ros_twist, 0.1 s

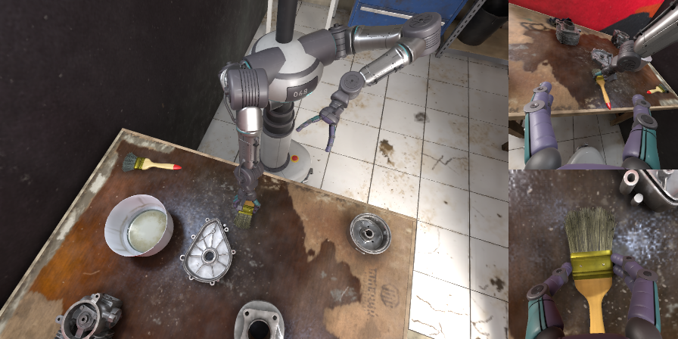R 339 -308 17, 26 -23 -94, -64 -77 0, 43, tips 0 -29 96, 8 24 96, -8 26 97. L 293 -69 198, 40 -82 -40, -81 -52 25, 83, tips 0 50 96, 8 -49 97, -8 -49 97. Camera 556 -371 796, -38 17 -91, 44 90 -1

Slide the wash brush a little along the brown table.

right_twist: {linear: {x: 0.000, y: 0.000, z: 0.000}, angular: {x: 0.00, y: 0.00, z: 0.00}}
right_gripper: {position: 0.045}
right_thumb: {thumb_x: 0.000, thumb_y: -0.020, thumb_z: 0.001}
right_index: {index_x: 0.000, index_y: 0.015, index_z: 0.000}
right_middle: {middle_x: 0.000, middle_y: 0.014, middle_z: 0.000}
left_twist: {linear: {x: 0.000, y: 0.000, z: 0.000}, angular: {x: 0.00, y: 0.00, z: 0.00}}
left_gripper: {position: 0.083}
left_thumb: {thumb_x: 0.000, thumb_y: 0.000, thumb_z: 0.000}
left_index: {index_x: 0.000, index_y: 0.000, index_z: 0.000}
left_middle: {middle_x: 0.000, middle_y: 0.000, middle_z: 0.000}
